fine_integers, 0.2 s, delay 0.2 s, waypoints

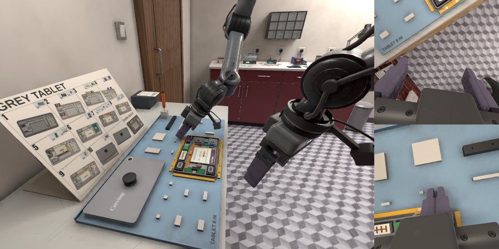R 332 -86 33, 55 -7 -83, -13 -99 -1, 5. L 109 214 138, 18 -21 -96, -77 -64 0, 94. Base. Camera 254 511 395, 7 -88 -47, -100 -8 -1
33168,-8613,3323,29688,-2051,9045,469,10949,21358,13758,27119,-12748,3840,9351,0,0,0

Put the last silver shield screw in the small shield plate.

32936,-8607,3361,29607,-1983,9000,666,10961,21349,13768,27119,-12749,3840,9351,-62,17,-6
